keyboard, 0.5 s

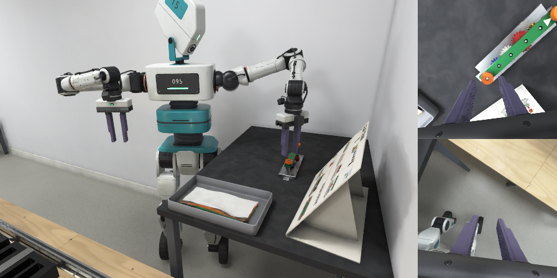R -381 356 983, -1 100 0, -100 -1 8, 40. L 321 422 957, 0 100 -1, 89 0 46, 46. Base. Camera 538, -1 35 94, 100 3 0

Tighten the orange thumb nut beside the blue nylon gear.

L> a5 r58 w34 q15 z38
